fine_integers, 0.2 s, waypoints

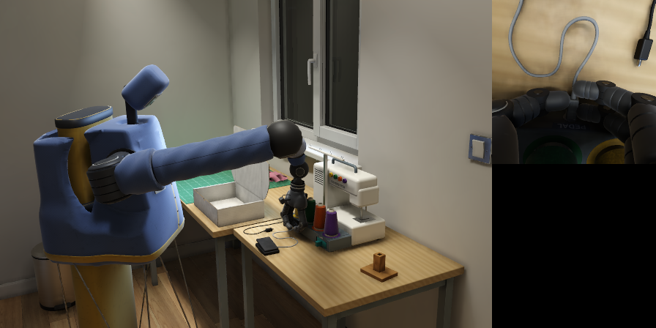R 594 275 29, -10 2 -100, -64 76 8, 5, tips 0 -16 159, 15 8 161, -15 14 160. Camera 835 -1647 858, -21 94 -27, 98 21 -4
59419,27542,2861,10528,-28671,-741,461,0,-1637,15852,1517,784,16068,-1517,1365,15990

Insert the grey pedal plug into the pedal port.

59402,27515,2836,10491,-28692,-579,2199,0,-2300,15903,1517,2054,16008,-1517,2031,15995
